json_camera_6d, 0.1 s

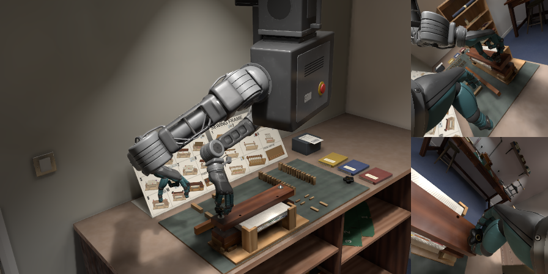R 60 269 1639, -14 96 23, 47 26 -84, 34, tips 15 22 124, 24 70 125, 6 71 125, -10 43 56. L -123 229 1692, 6 92 39, -95 17 -26, 87, tips 15 4 124, 23 -97 126, 6 -98 125, -10 -40 66. Base. Camera 1059, -6 -92 -39
{"right": {"position": [0.060, 0.269, 1.639], "rotation": [0.872, 0.010, 0.490, 0.470, 0.264, -0.842], "gripper": 0.034, "thumb": [0.015, 0.022, 0.124], "index": [0.024, 0.070, 0.125], "middle": [0.006, 0.071, 0.125], "ring": [-0.010, 0.043, 0.056]}, "left": {"position": [-0.123, 0.229, 1.692], "rotation": [0.302, 0.355, -0.885, -0.952, 0.171, -0.256], "gripper": 0.087, "thumb": [0.015, 0.004, 0.124], "index": [0.023, -0.097, 0.126], "middle": [0.006, -0.098, 0.125], "ring": [-0.010, -0.040, 0.066]}, "base": [0.000, 0.000, 0.000]}

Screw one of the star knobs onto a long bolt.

{"right": {"position": [0.058, 0.272, 1.639], "rotation": [0.879, -0.060, 0.472, 0.469, 0.281, -0.837], "gripper": 0.019, "thumb": [0.016, 0.042, 0.119], "index": [0.022, 0.059, 0.122], "middle": [0.006, 0.060, 0.121], "ring": [-0.010, 0.042, 0.057]}, "left": {"position": [-0.123, 0.229, 1.692], "rotation": [0.300, 0.355, -0.885, -0.952, 0.173, -0.253], "gripper": 0.086, "thumb": [0.015, 0.004, 0.124], "index": [0.023, -0.097, 0.126], "middle": [0.006, -0.098, 0.125], "ring": [-0.010, -0.040, 0.067]}, "base": [0.000, 0.000, 0.000]}
